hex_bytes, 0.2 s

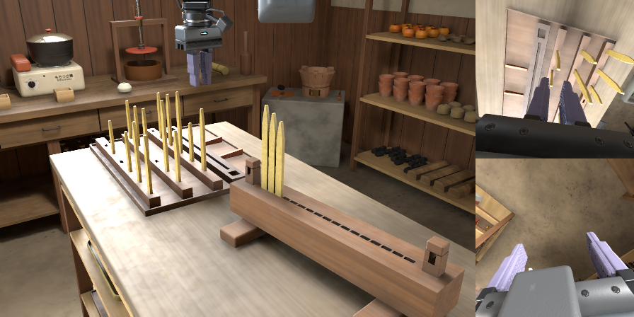R -194 183 2066, 0 100 0, 9 0 100, 94. L -89 235 1036, 0 100 0, -82 0 -57, 20. Base. Camera 1376, 0 39 92, 100 1 0

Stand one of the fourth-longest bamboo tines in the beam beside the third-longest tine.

8008008008008008000005A97ED8537F981382CC98800800800
